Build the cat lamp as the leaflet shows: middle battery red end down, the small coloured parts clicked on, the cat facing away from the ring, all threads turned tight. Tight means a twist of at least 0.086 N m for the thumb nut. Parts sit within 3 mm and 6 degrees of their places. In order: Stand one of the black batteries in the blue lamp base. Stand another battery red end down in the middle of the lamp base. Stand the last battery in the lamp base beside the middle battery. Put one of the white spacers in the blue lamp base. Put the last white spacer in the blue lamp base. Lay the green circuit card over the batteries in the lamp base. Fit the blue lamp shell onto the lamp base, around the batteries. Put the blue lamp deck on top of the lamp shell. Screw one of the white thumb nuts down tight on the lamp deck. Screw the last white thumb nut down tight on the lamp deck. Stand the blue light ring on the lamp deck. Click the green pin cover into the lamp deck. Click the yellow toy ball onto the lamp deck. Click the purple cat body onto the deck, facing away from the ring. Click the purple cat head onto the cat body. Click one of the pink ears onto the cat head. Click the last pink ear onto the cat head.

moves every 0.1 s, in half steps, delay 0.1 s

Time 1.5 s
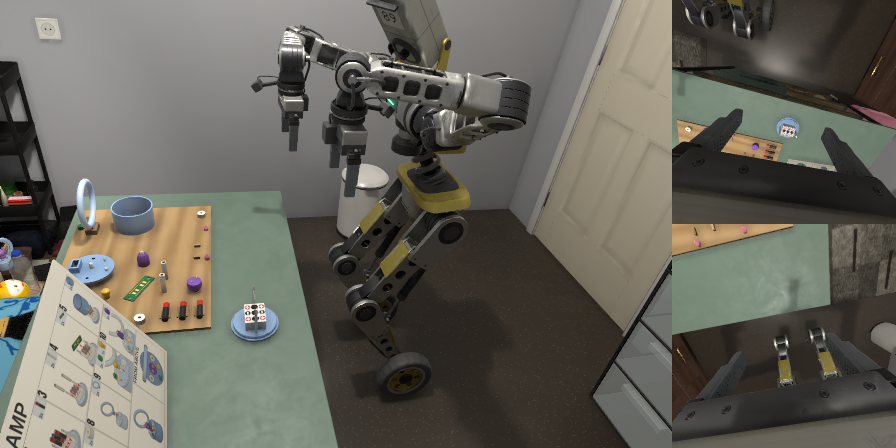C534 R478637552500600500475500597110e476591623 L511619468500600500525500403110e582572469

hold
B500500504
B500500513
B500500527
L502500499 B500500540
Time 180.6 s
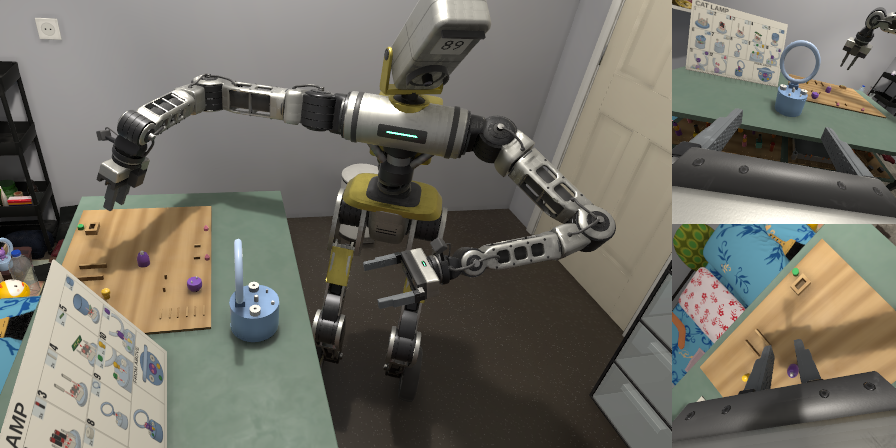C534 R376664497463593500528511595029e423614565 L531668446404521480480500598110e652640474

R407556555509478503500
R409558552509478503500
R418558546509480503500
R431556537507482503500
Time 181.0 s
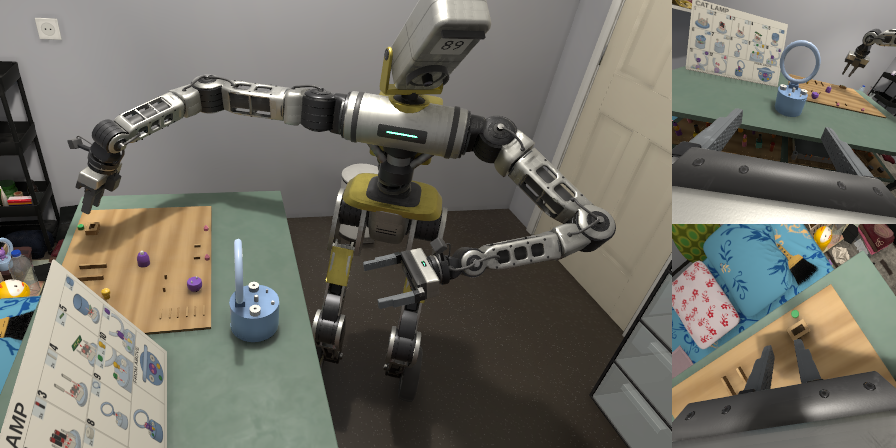C534 R355676510461592500511504599029e423614564 L531668446404521480480500598110e652640474

R453550523504488502500
R473542513504492502500
R488530503
R496518500
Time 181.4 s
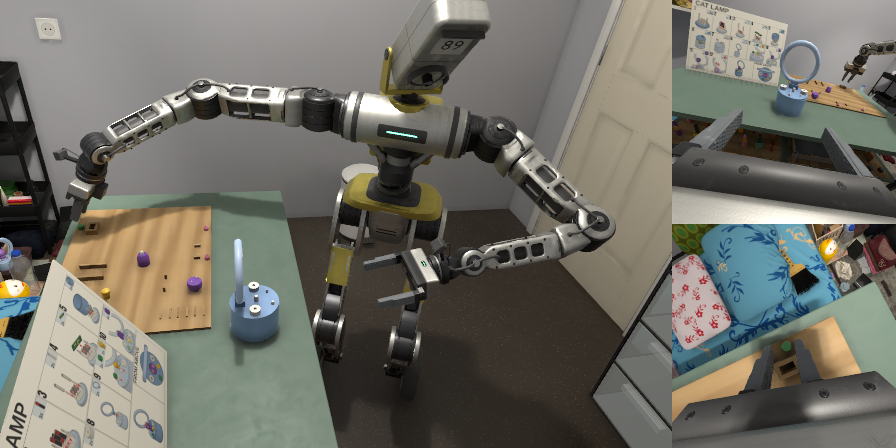C534 R344687517459591501501500600029e422616557 L531668446404521480480500598110e652640474

hold
R502502499
hold
hold
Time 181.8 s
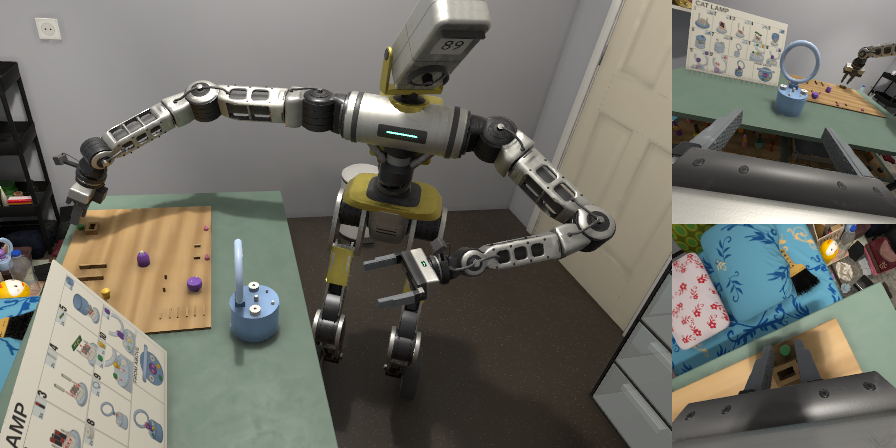C534 R343690517459591501501500600029e422616555 L531668446404521480480500598110e652640474

hold
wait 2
R499508498
R499516498
R500522500
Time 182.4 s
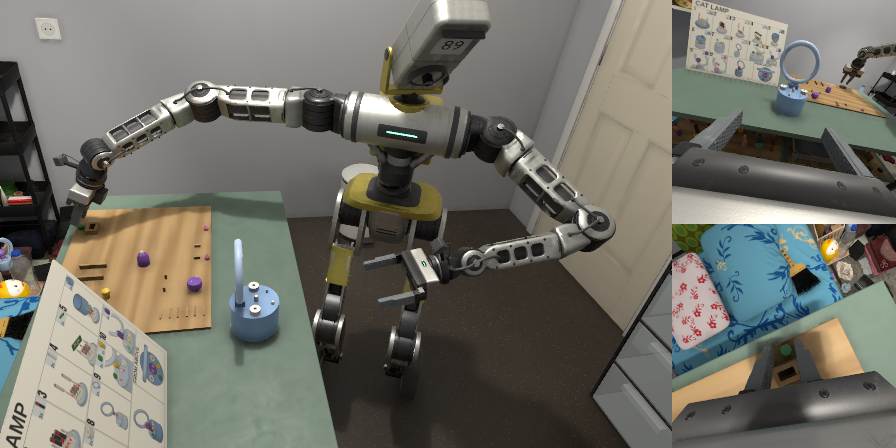C534 R343691516459591500501500600029e422616555 L531668446404521480480500598110e652640474

R500524500
R500518500
R500512500
hold
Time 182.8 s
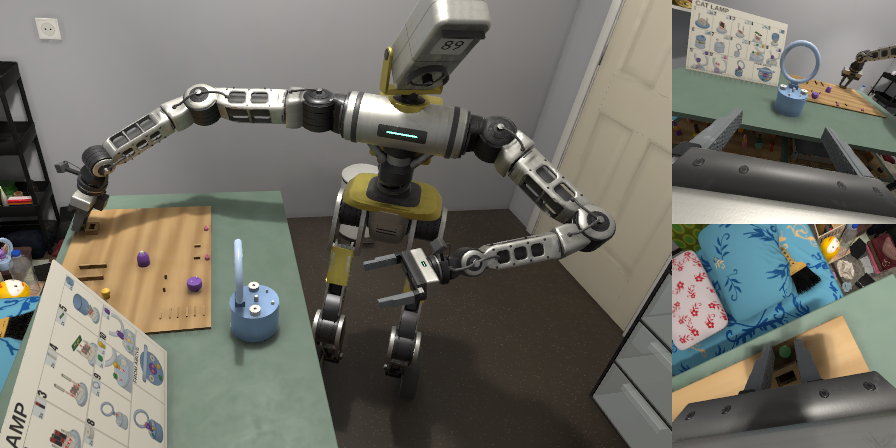C534 R343695516459591501501500600029e422617553 L531668446404521480480500598110e652640474

hold
R500500500500500500471
hold
hold
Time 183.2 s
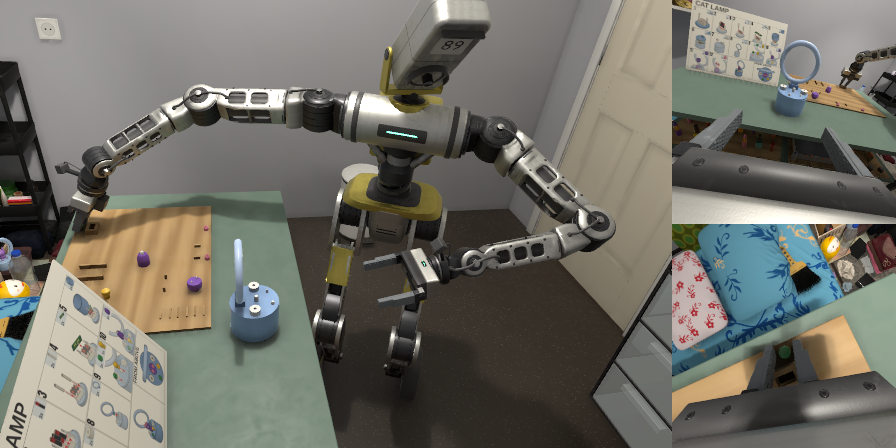C534 R343695516459591501501500600015e422618552 L531668446404521480480500598110e652640474

hold
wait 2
R500492500
R504480500
R523460499
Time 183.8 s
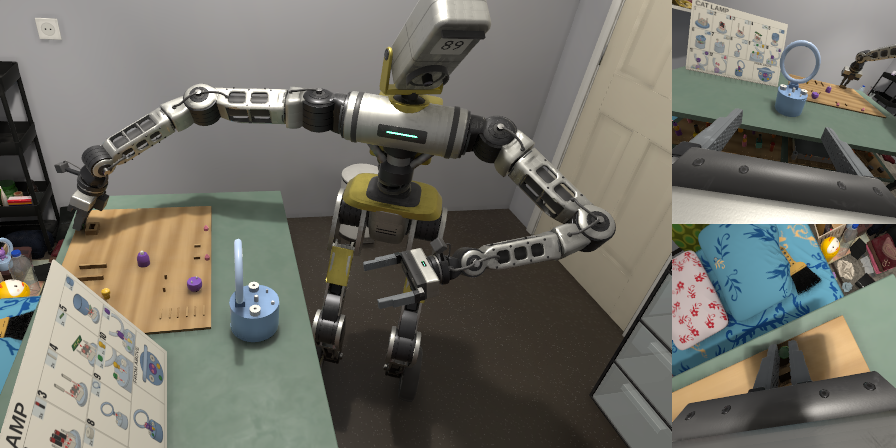C534 R343694516459591501501500600015e422617552 L531668446404521480480500598110e652640474

R547446496499500498500
R577444490501502497500
R600448485
R613454479
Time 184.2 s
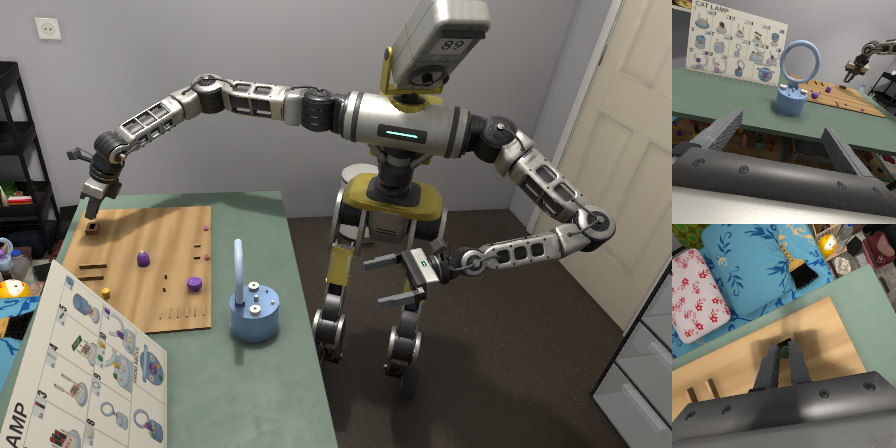C534 R356683515460592501502500600015e423615565 L531668446404521480480500598110e652640474

R620460475
R624468470501502497500e512502526
R624472467501504497500e505506511
R624476463e498504494
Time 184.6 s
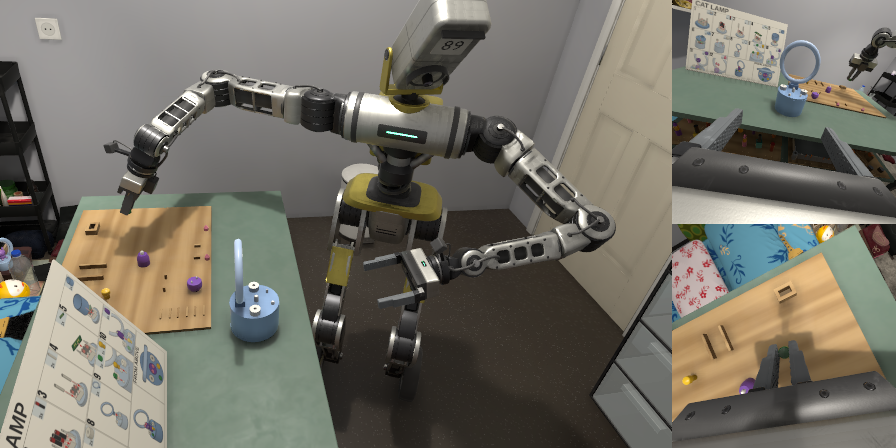C534 R383674509460592501503500600015e427614576 L531668446404521480480500598110e652640474

R623478458
R623480454
R623484451502502496500
R621488448
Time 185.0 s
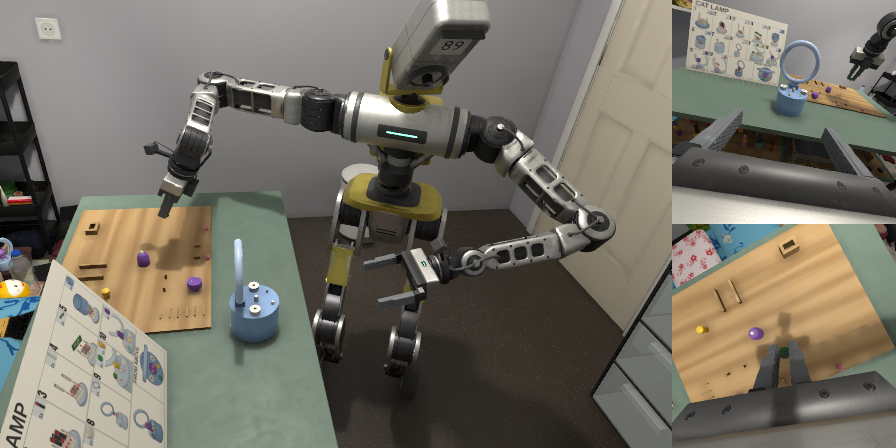C534 R409669500460592501504500600015e425614573 L531668446404521480480500598110e652640474

R621490443502502499500
R617490438
R615492435e498488375 Le501500502
R610496431501502497500e510484368
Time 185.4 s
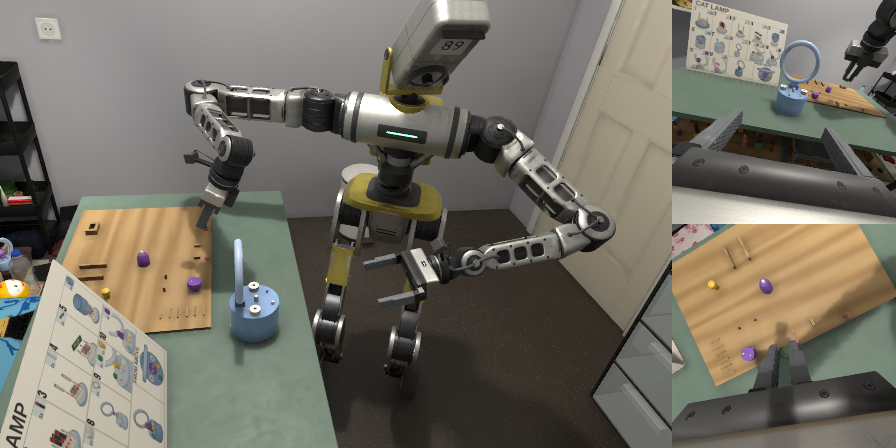C534 R435666487460592503505499600015e422614552 L531668446404521480480500598110e652640474

R607498426
R604504421500502500500
R598506415e554492367
R591510408e565484379
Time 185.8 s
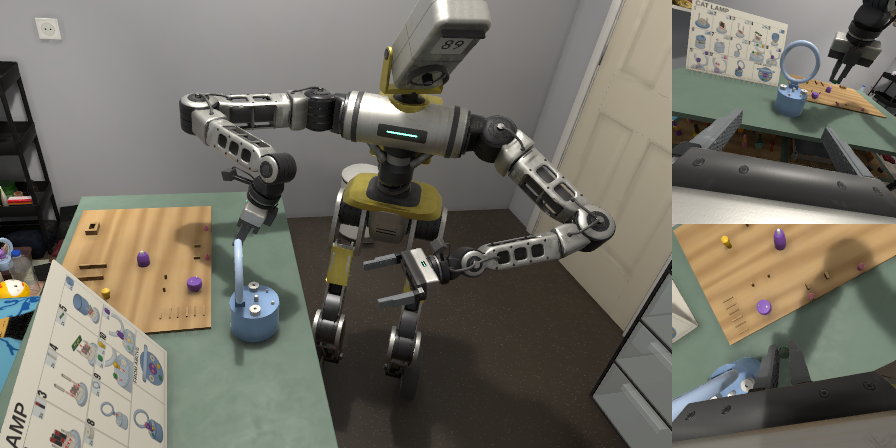C534 R459666471460592504507499600015e427612522 L531668446404521480480500598110e652640474

R583514403497500499500e572490394
R569518405497502499500e573502410
R551522410
R531526427
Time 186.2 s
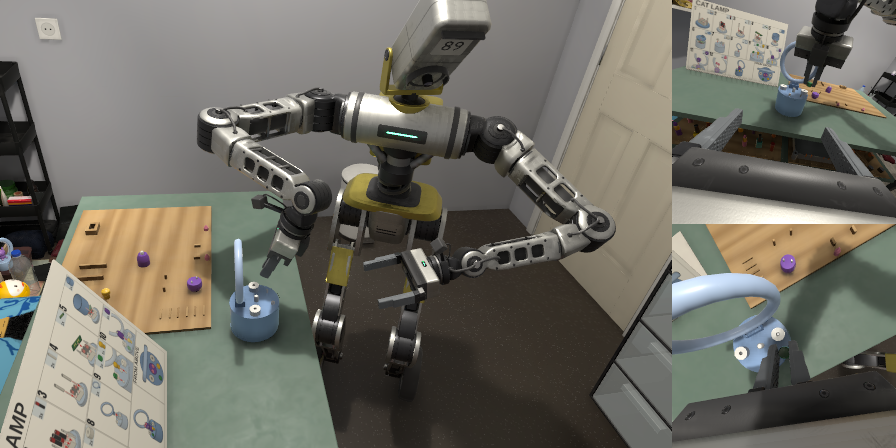C534 R476669450460591504508499600015e442610498 L531668446404521480480500598110e652640474

R515528450498498501500
R503524472
R499518491
R499508498
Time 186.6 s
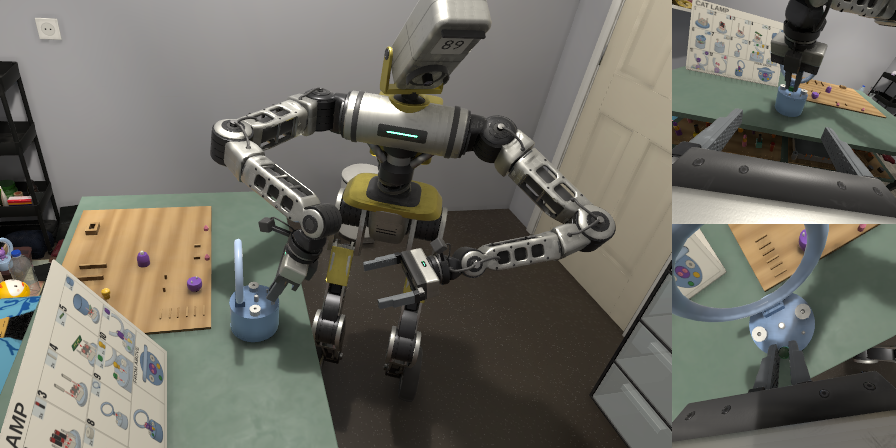C534 R479675441459591503508500600015e451613490 L531668446404521480480500598110e652640474

hold
hold
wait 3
R498504501501500497500
R498510501501500494500
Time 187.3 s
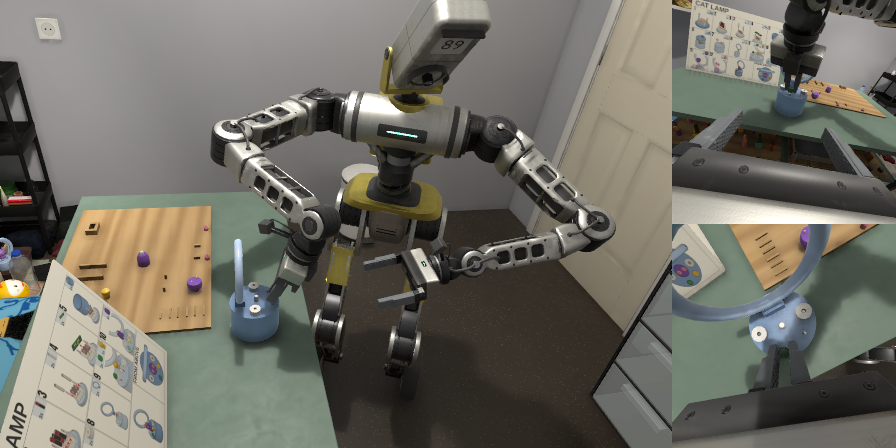C534 R479676441460591503508500600015e451613490 L531668446404521480480500598110e652640474

R498514501500500496500
R500514500
R500510500
hold
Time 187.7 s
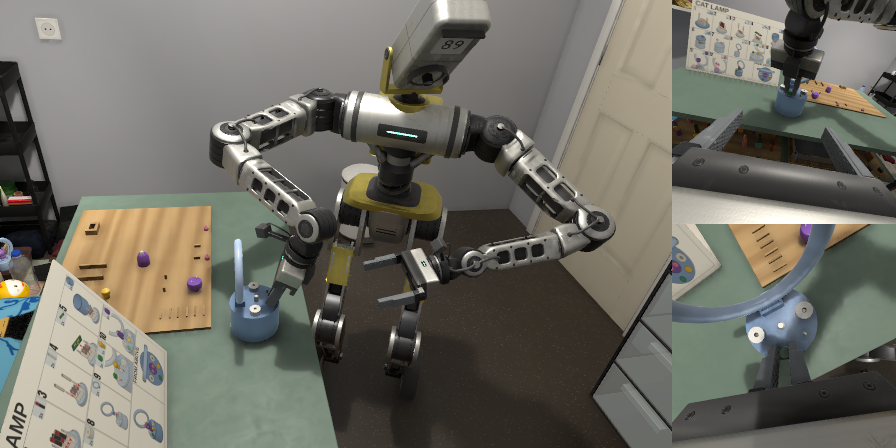C534 R479678441462592503508500600015e450615491 L531668446404521480480500598110e652640474

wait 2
R500506500
R500512500
R500516500
R500520500
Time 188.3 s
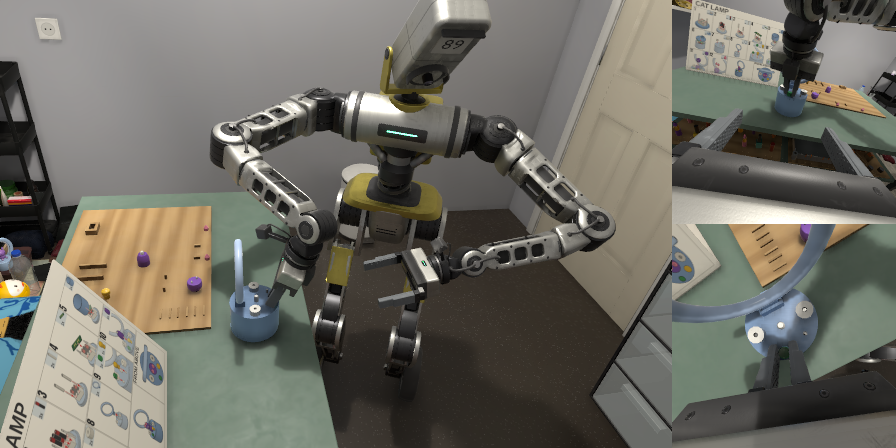C534 R479679441461592503508500600015e451615490 L531668446404521480480500598110e652640474

hold
hold
R501510502
R501500502
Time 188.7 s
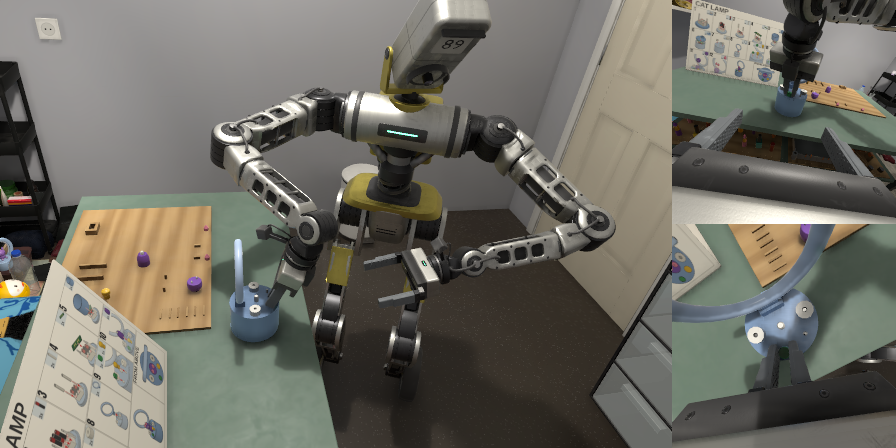C534 R479679441461592503508500600015e451615490 L531668446404521480480500598110e652640474

R500498500
R500496500
R500494500
hold
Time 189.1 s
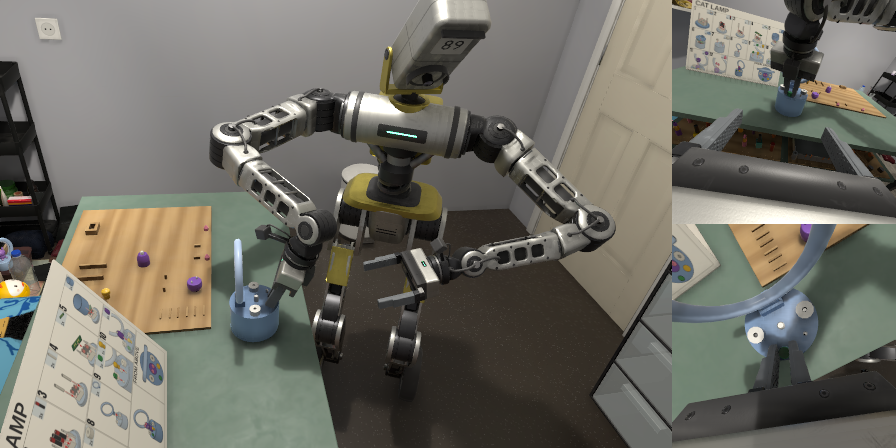C534 R478679441462592503508500600015e450615490 L531668446404521480480500598110e652640474

hold
hold
R503496501500500500510
R503496501500500500507
hold
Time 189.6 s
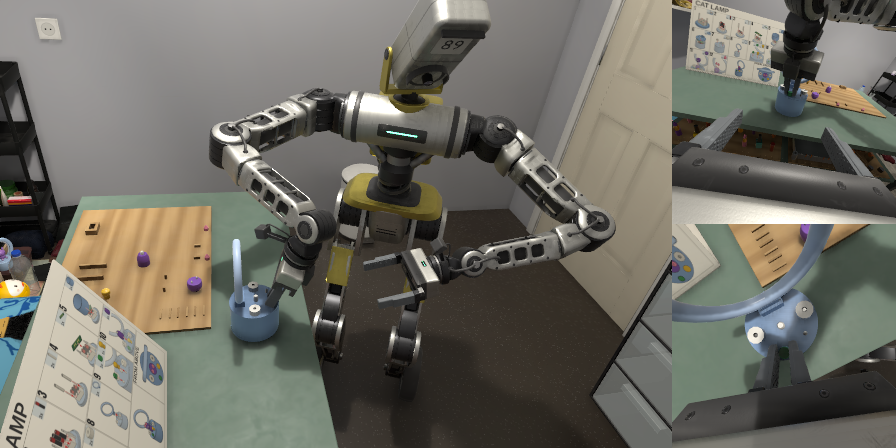C534 R478679441462592503508500600022e450615491 L531668446404521480480500598110e652640474

R500502500
hold
hold
hold
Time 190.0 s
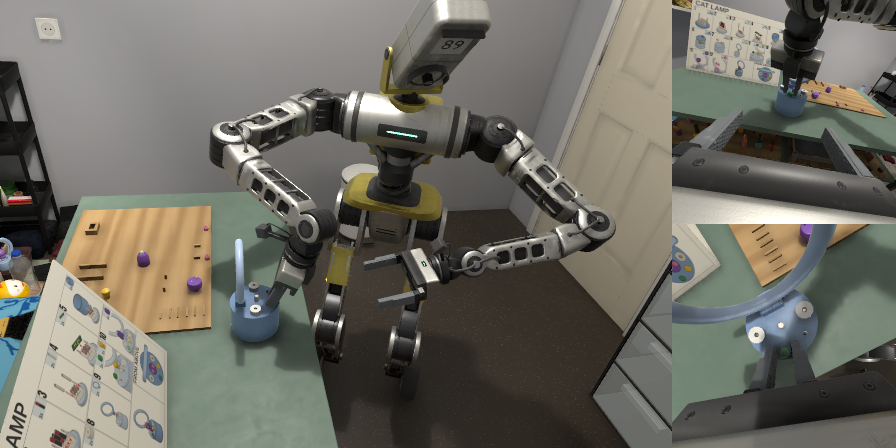C534 R479678441462592503508500600022e450615490 L531668446404521480480500598110e652640474

R500492500
R499480503
R495466522500498496500
R488458548499496491500
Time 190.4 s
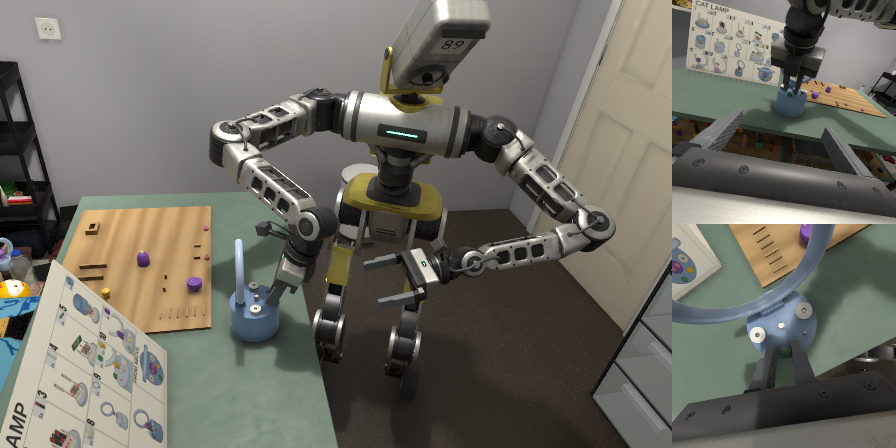C534 R479676441462592503507500600022e450614491 L531668446404521480480500598110e652640474

R473458577499496491500
R457462595500498493509
R437476601500498493500
R419490593498498494500
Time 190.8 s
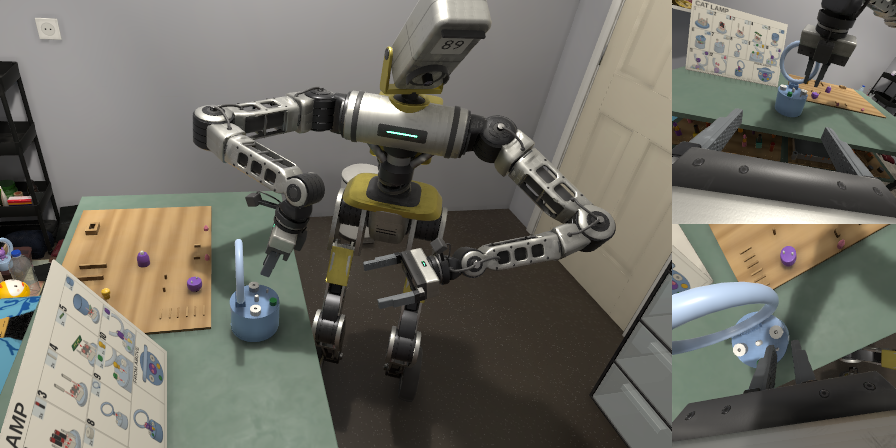C534 R473667456468595501505501600026e437610504 L531668446404521480480500598110e652640474

R404508576500498496500
R393520555501498494500
R385532532501498494500
R382538512
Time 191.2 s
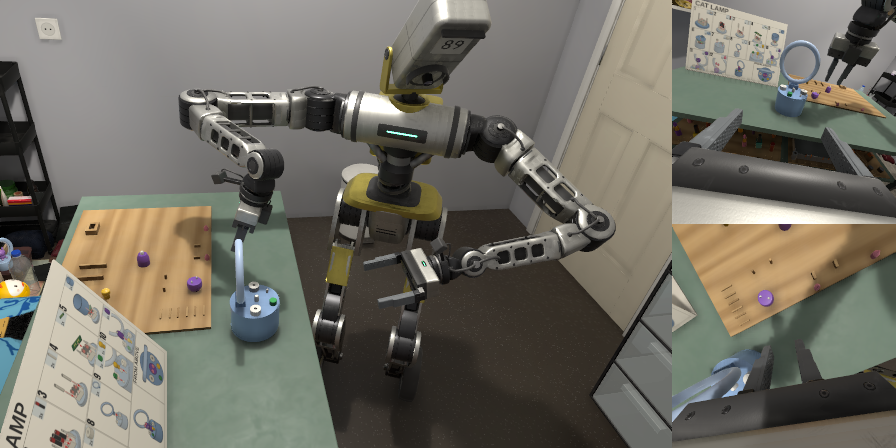C534 R453668473472596499503502600031e424611530 L531668446404521480480500598110e652640474

R381540493501500497500
R383538481501498497500
R383536471501498497500
R386534460501500497500e501500473
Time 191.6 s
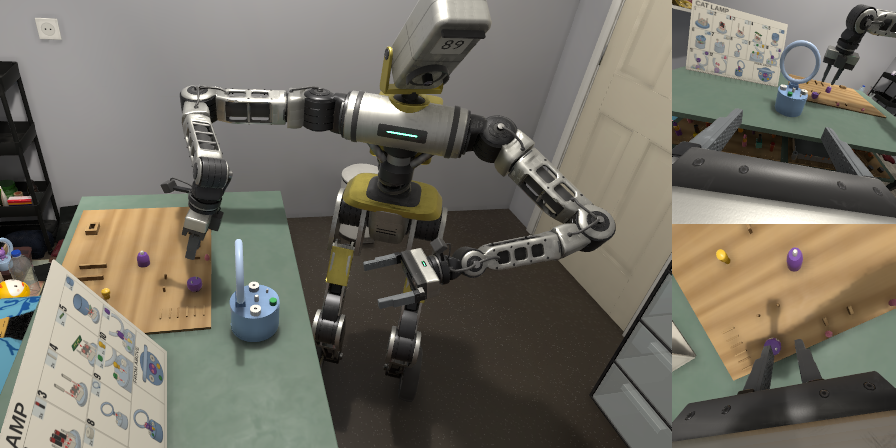C534 R427677472475597500502501600031e422614542 L531668446404521480480500598110e652640474

R387530451499500498500
R390524448499498498500
R400516448501498497500
R415508450
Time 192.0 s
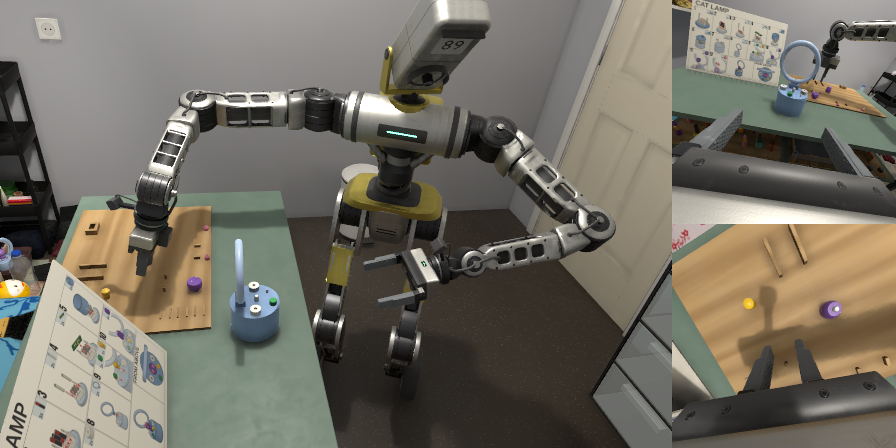C534 R401683463478598500501500600031e423615533 L531668446404521480480500598110e652640474

R435504459499500498500
R454504470
R476508482
R495512492
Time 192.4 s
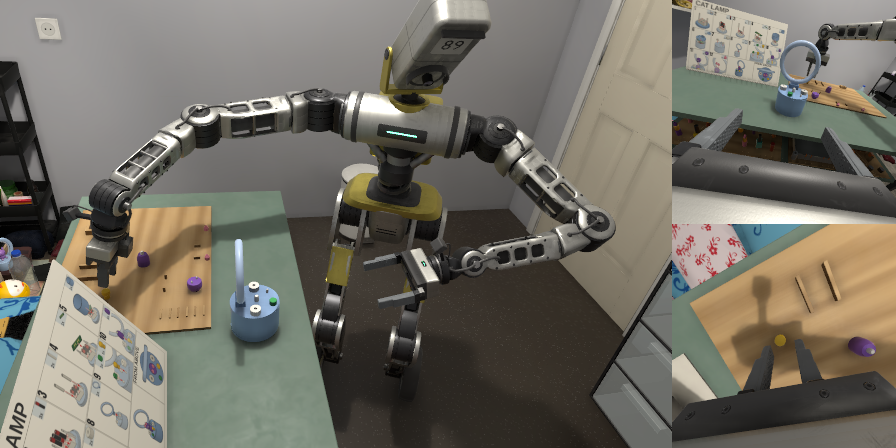C534 R386685455480598500501500600031e429618518 L531668446404521480480500598110e652640474

hold
R502502499
hold
hold
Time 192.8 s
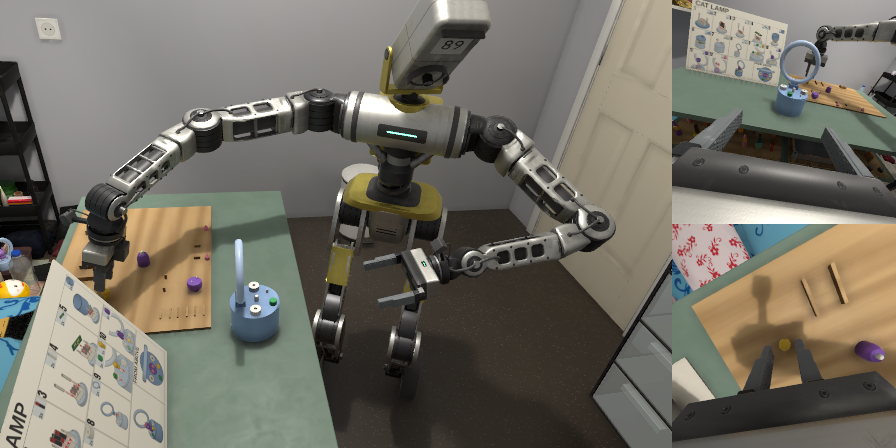C534 R385687454479598500501500600031e429619517 L531668446404521480480500598110e652640474

hold
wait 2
R502510499
R502520499
R500526500
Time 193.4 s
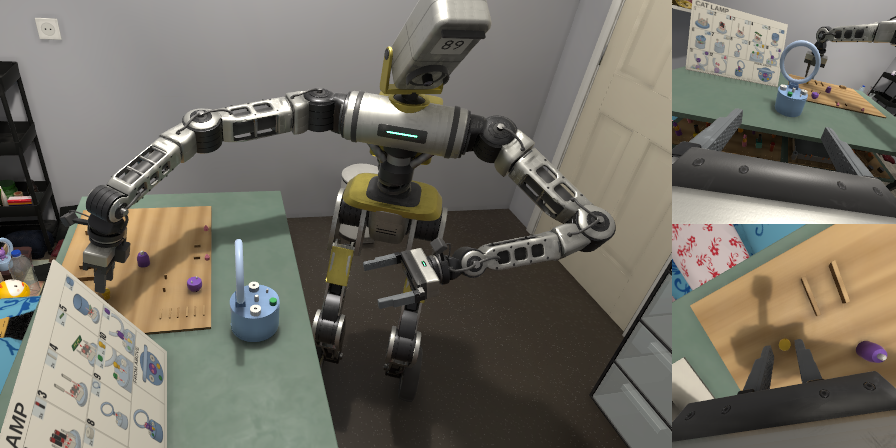C534 R385688454479598500501500600031e429619516 L531668446404521480480500598110e652640474

R500528500
R502522499
R502514499
R500506500
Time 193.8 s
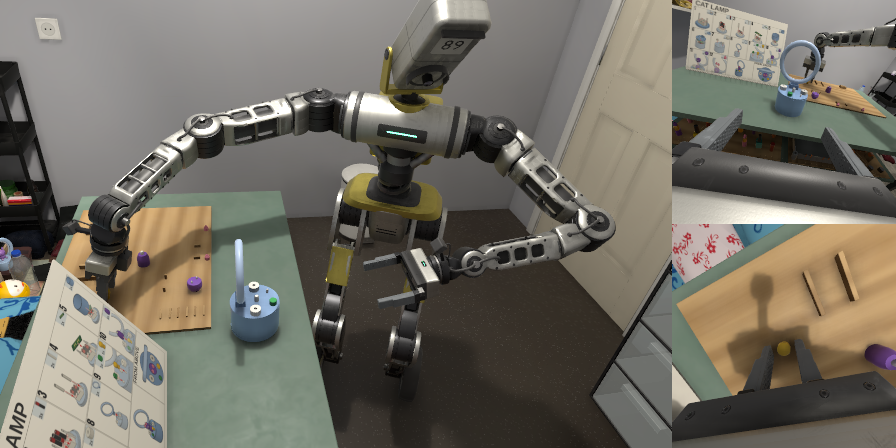C534 R386693454479598500501500600031e430622515 L531668446404521480480500598110e652640474

hold
hold
R500500500500500500469
hold
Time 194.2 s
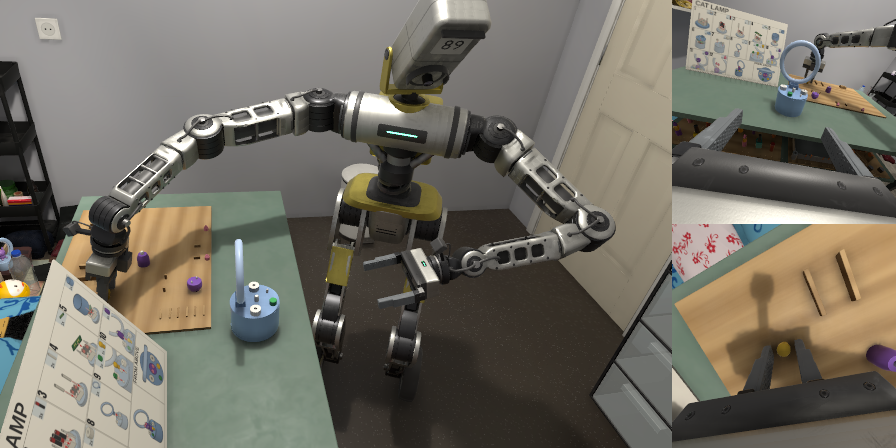C534 R386694454479598500501500600029e431622515 L531668446404521480480500598110e652640474

hold
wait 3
R500492500
R503482501
R517466508
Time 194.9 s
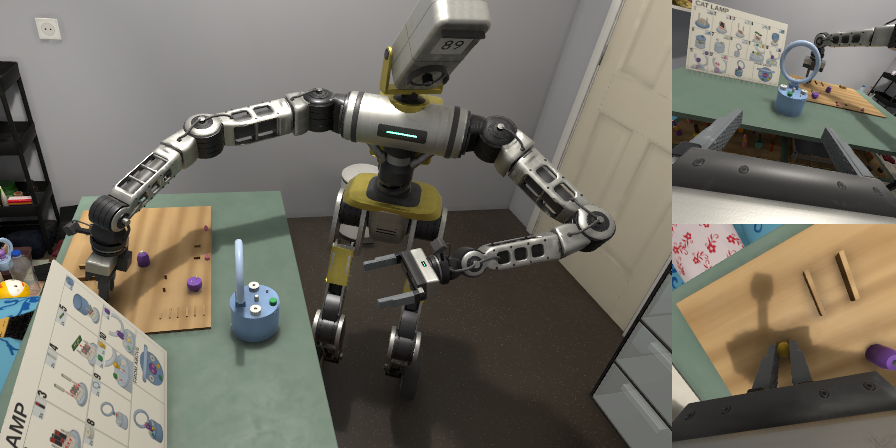C534 R386693454479598500501500600016e430622515 L531668446404521480480500598110e652640474

R538454518
R563446528501502497500
R587444534
R599446536501502497500
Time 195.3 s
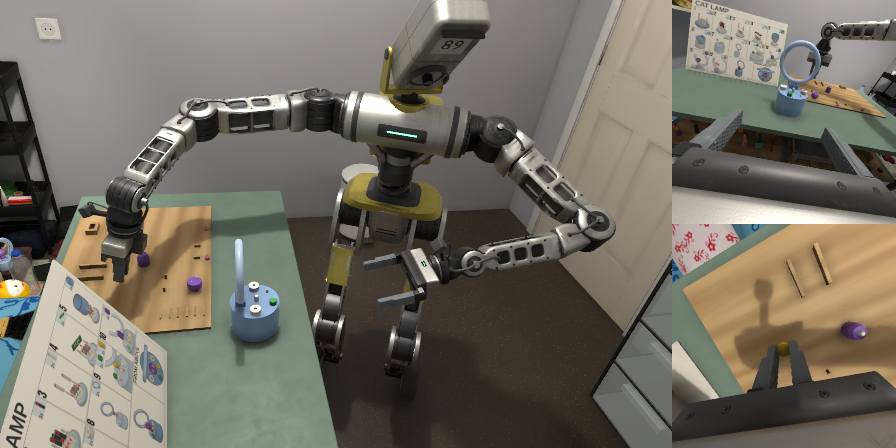C534 R396682458480598500502500600016e426616525 L531668446404521480480500598110e652640474

R604452532
R607456529501504497500
R610460526
R612464523e500486504
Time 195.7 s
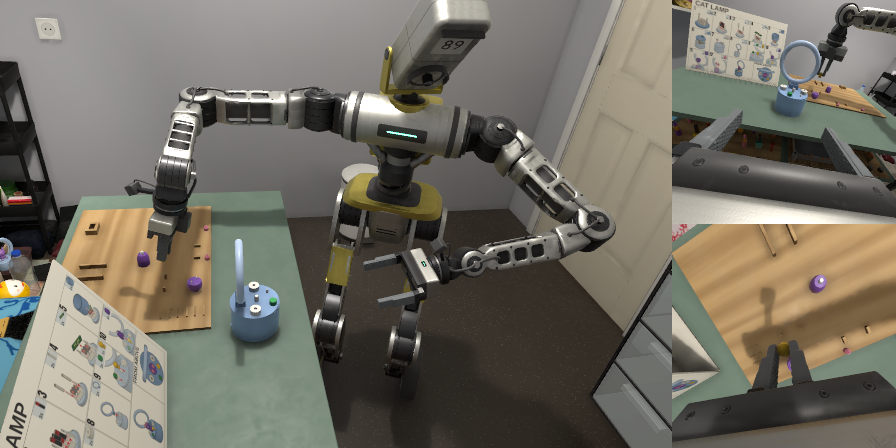C534 R419672465480598500503501600016e423613536 L531668446404521480480500598110e652640474

R615468519502502499500e502486489
R617472512e506486472
R618476505502502499500
R617482493
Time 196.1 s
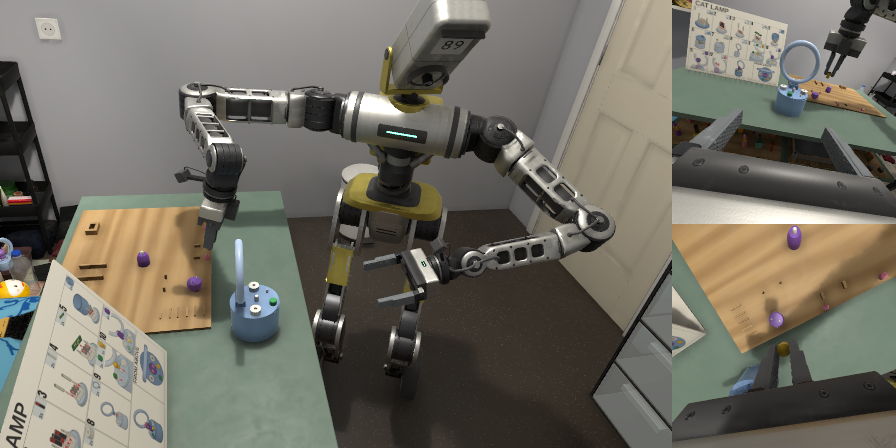C534 R444665469480598500505501600016e423610535 L531668446404521480480500598110e652640474

R617490482502502499500
R608502464
R592514447500502500500
R565524434500502500500
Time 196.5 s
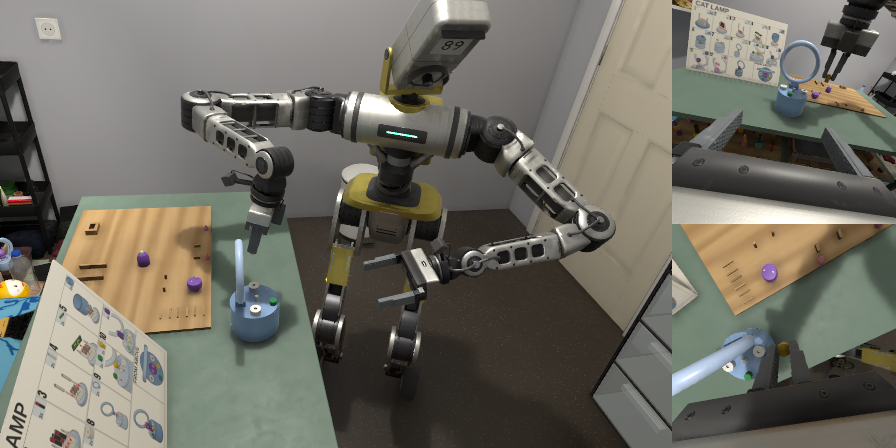C534 R468664463480598501506500600016e429608518 L531668446404521480480500598110e652640474

R538532430
R516536444498500501500e531508456
R502534463
R498526482
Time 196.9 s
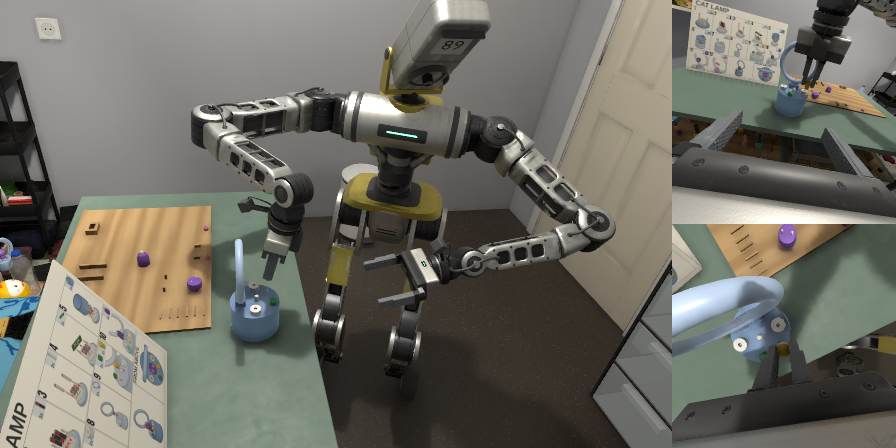C534 R476671451479598502507500600016e438610503 L531668446404521480480500598110e652640474

R497516495500500500500
R497508499
hold
hold
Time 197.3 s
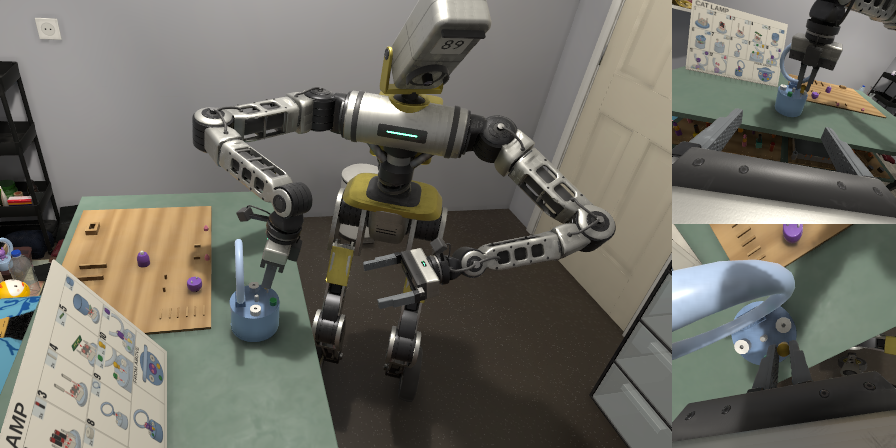C534 R476674449479598502507500600016e439612501 L531668446404521480480500598110e652640474

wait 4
R501504502
R501508502
R500514500
R500516500
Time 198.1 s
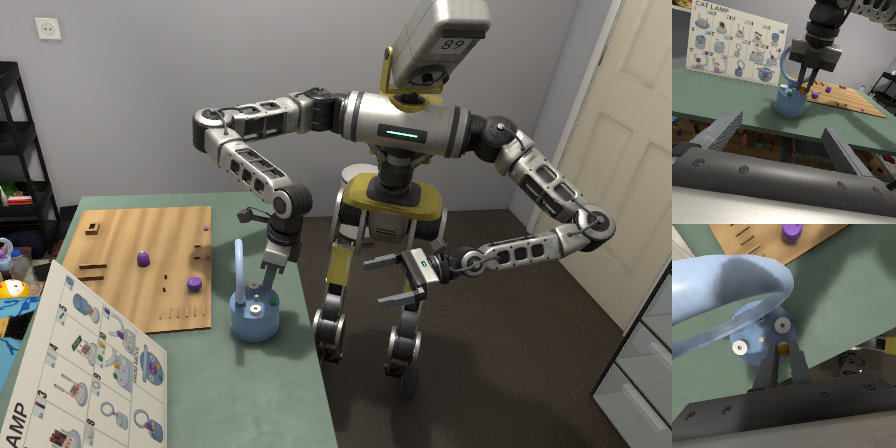C534 R476675449479598502507500600016e439612501 L531668446404521480480500598110e652640474

R500512500
hold
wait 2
R500506500
R500512500
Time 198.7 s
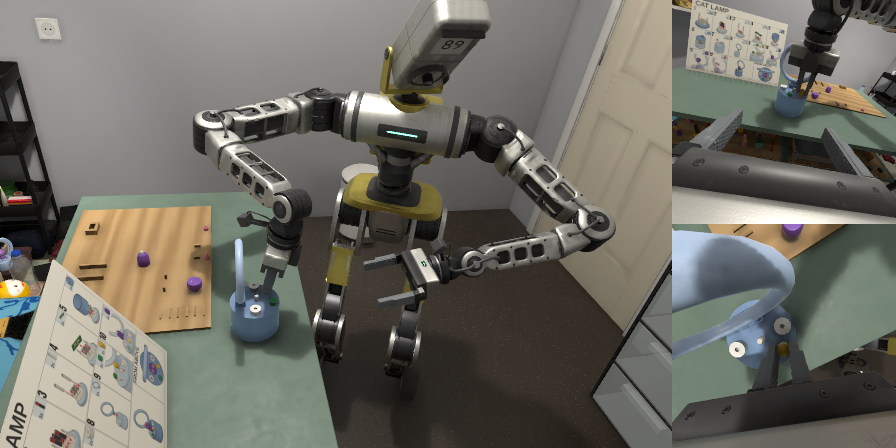C534 R476677449479598502507500600016e439613501 L531668446404521480480500598110e652640474

R500516500
R500518500
R500520500
R500518500
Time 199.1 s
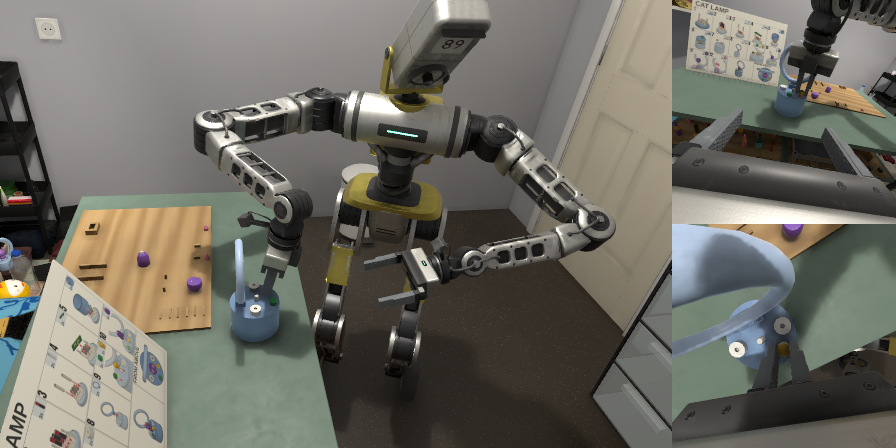C534 R476677449479598501507500600016e439613501 L531668446404521480480500598110e652640474

R500510500
R500502500
R500498500
R500496500
hold
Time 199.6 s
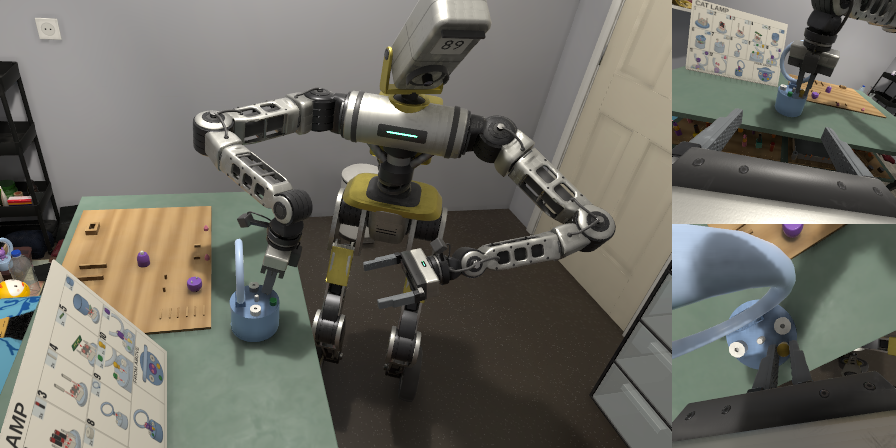C534 R476677449479598502507500600016e439613501 L531668446404521480480500598110e652640474

hold
R500496500500500500510
R500496500500500500508
hold
hold
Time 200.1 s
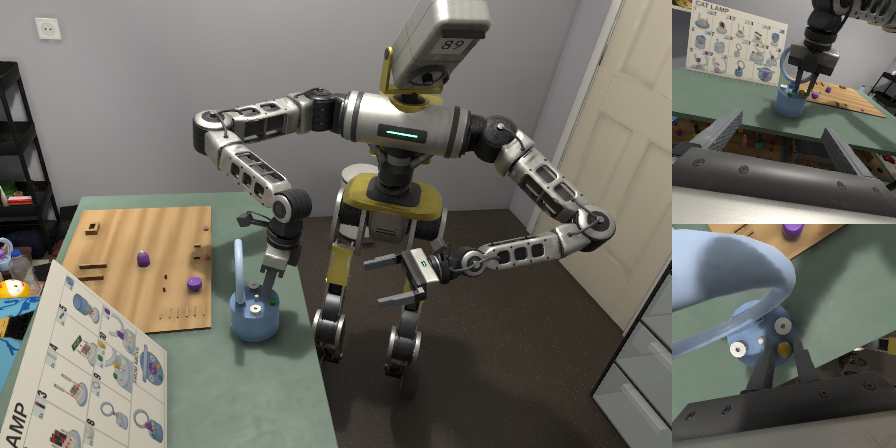C534 R476677449479598501507500600024e439613501 L531668446404521480480500598110e652640474

hold
hold
R500492500
R501482502501500502500
R499468513500498504500
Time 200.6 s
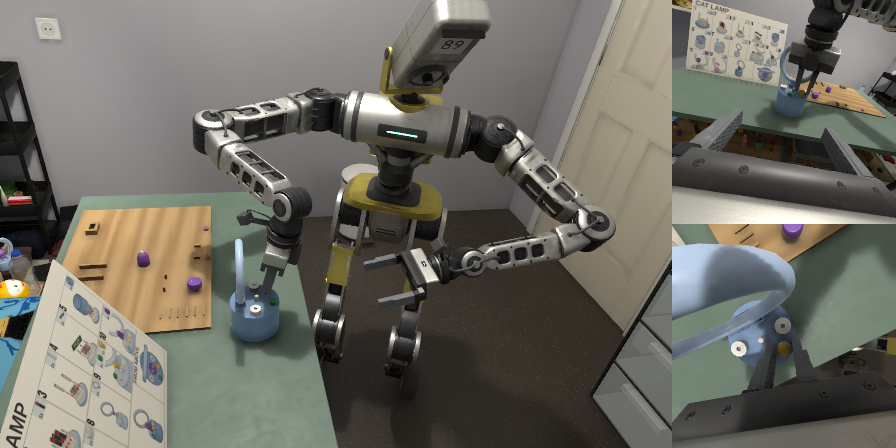C534 R476675449479598502507500600024e439613501 L531668446404521480480500598110e652640474

R495458529501496509517
R476462558501496513500
R455474584500498514500
R431490588501498513500
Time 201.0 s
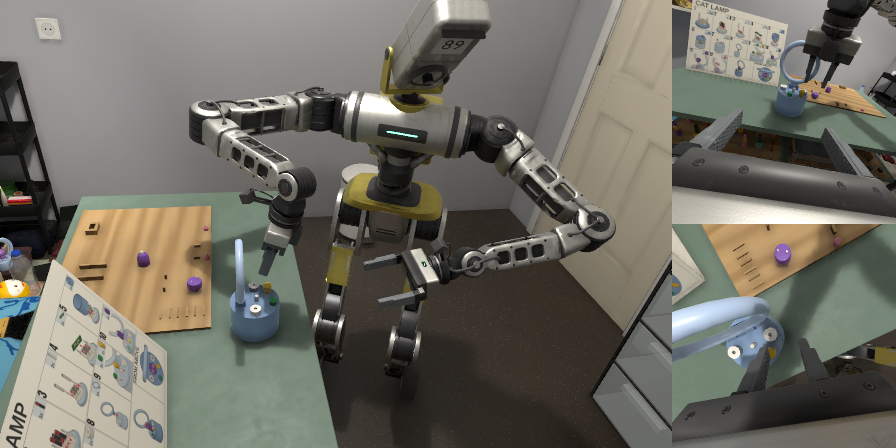C534 R472668459471596501504500600041e436609505 L531668446404521480480500598110e652640474

R411500579502498511500
R400510567503498508500
R394514557502498506500
R389518546502498506500
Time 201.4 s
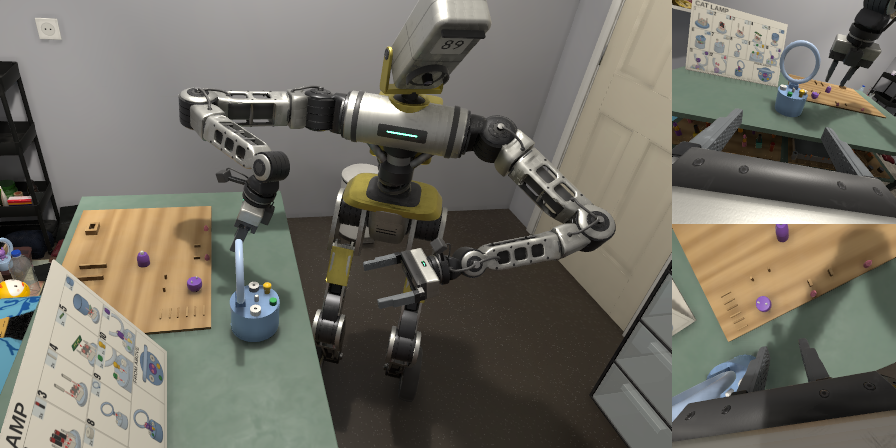C534 R452668475465594501503500600041e425610526 L531668446404521480480500598110e652640474

R388520537502500506500
R386522531500500504500
R385524525499498503500
R383524518499498503500
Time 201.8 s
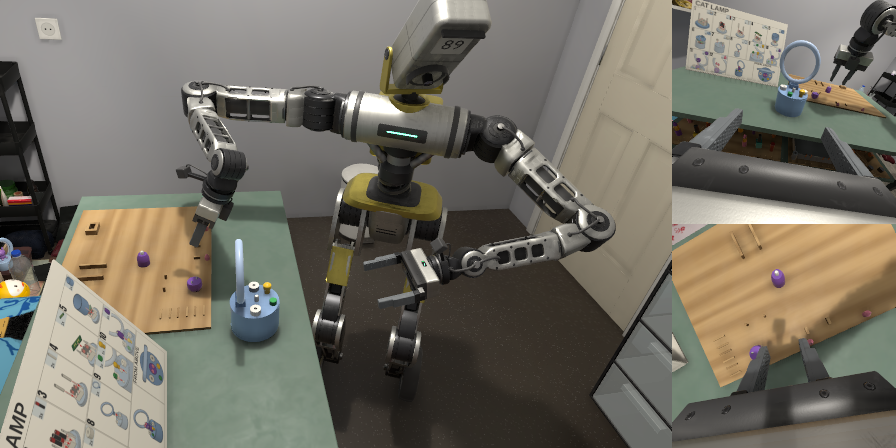C534 R427673483462592501502500600041e422613547 L531668446404521480480500598110e652640474

R387524514500500504500
R398524509
R411522503499500503500
R431520500
